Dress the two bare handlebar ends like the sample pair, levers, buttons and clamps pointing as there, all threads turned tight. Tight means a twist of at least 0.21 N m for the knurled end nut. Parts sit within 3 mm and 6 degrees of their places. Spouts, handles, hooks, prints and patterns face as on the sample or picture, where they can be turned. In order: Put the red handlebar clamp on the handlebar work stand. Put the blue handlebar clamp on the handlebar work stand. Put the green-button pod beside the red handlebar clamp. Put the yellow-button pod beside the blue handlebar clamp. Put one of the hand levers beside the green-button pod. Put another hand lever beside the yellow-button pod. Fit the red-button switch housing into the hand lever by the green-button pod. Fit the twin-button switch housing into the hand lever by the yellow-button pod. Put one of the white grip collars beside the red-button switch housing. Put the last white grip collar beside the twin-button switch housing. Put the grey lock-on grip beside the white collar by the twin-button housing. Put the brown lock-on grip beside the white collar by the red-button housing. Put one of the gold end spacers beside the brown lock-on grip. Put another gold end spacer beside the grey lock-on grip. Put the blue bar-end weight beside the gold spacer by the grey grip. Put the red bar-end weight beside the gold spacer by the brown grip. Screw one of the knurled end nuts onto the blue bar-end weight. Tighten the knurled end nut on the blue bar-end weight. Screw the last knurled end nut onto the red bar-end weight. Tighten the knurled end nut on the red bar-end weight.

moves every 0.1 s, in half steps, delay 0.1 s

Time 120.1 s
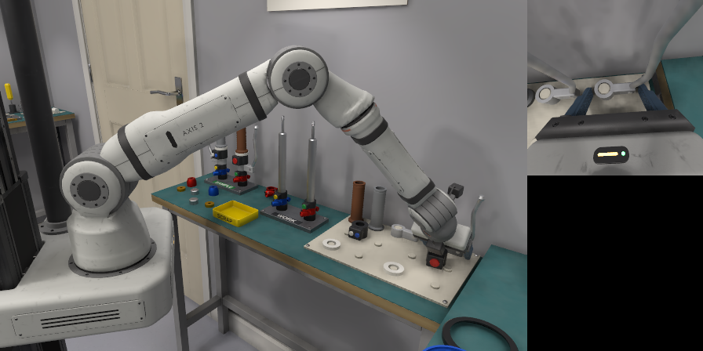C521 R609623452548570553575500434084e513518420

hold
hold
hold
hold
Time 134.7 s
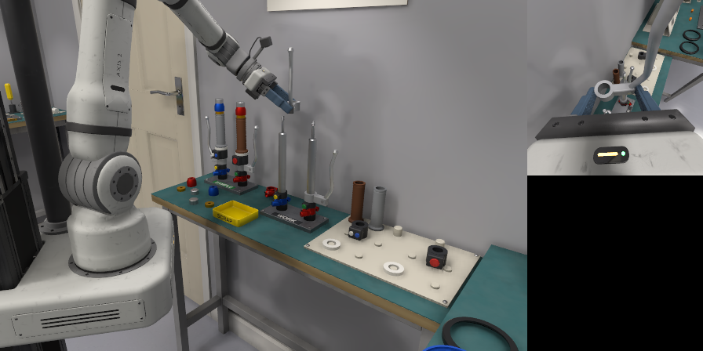C521 R517547503577561481476500403070e435467441

R482504508
R494502503500502500500
hold
hold
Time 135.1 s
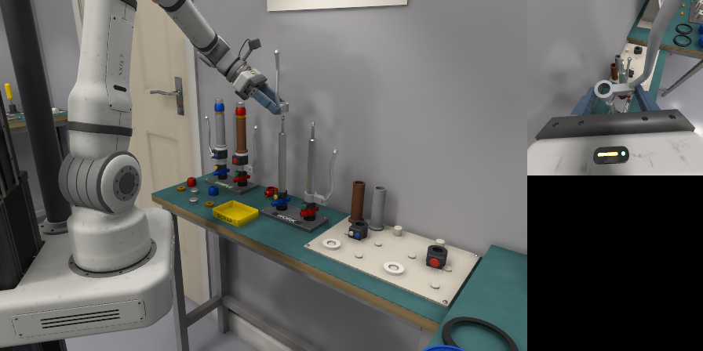C521 R511548505576562478472500404070e434467443

hold
hold
R500500500
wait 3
R500510500
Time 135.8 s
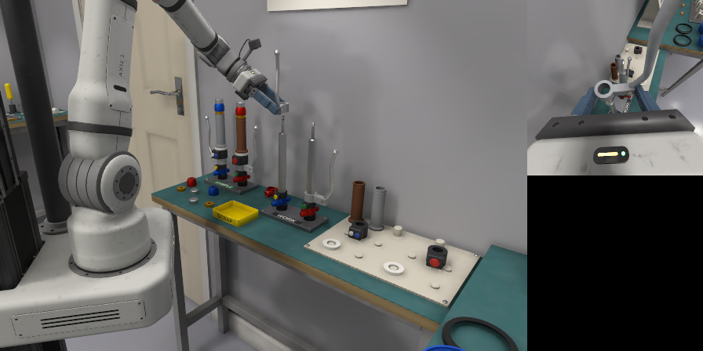C521 R511548505576562478472500404070e434467443

R502526501
R502546501
R502560501
R500556500
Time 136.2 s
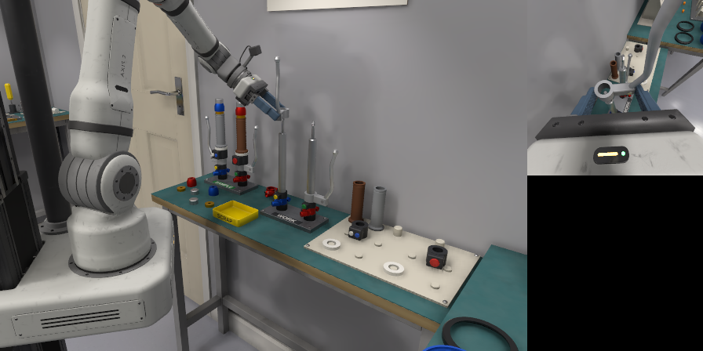C521 R512554505576562478472500404070e436468446

R500542500
R500534500
R500538500
R500558500
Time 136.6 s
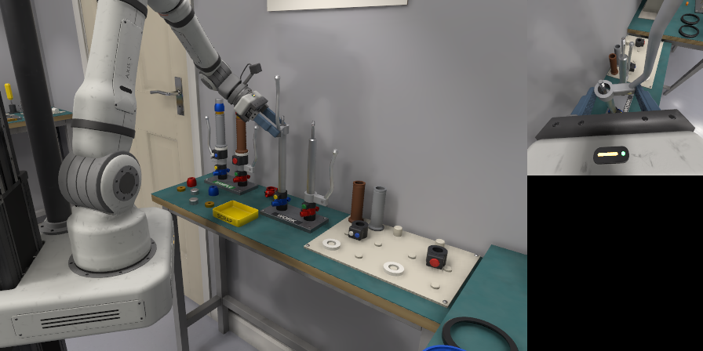C521 R512564505576562478472500404070e438470452

R500576500
R500594500
R500604500
R500606500
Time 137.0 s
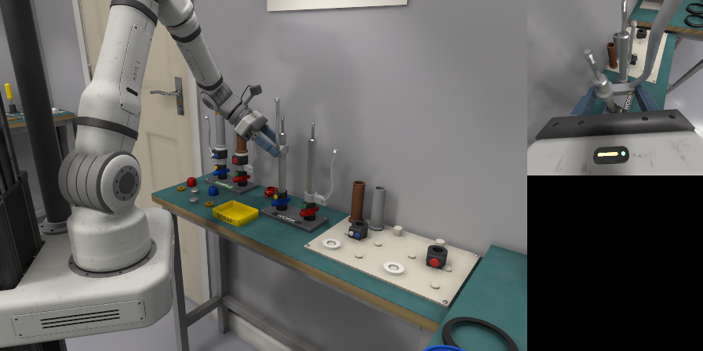C521 R512580506576561478472500404070e442475461

R500600500
R500582500
R498562499
R498536499
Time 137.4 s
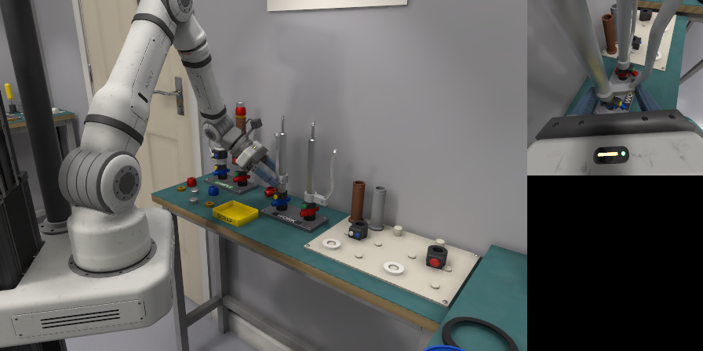C521 R512601506576562478472500404070e448485475

R500518500
R500506500
R500500500500502500500
hold
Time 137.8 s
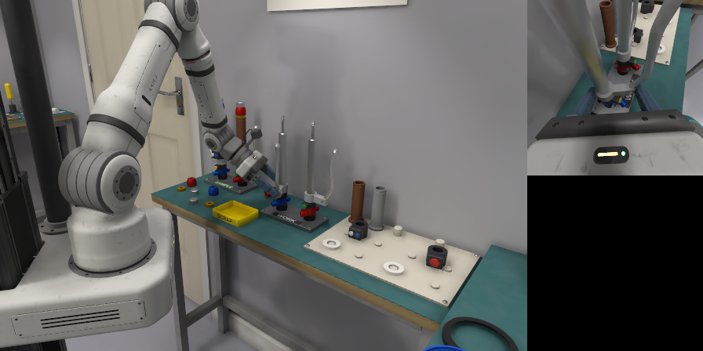C521 R512607506576562478472500404070e450488479

hold
R500500500500500500511
hold
hold
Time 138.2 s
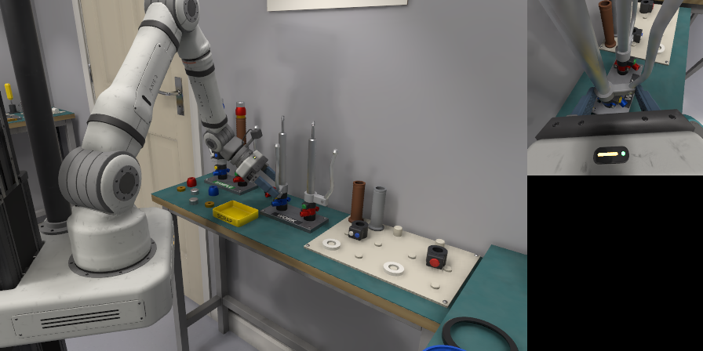C521 R512607506575562477471500404070e450488479

hold
hold
hold
R492494502
R484486505
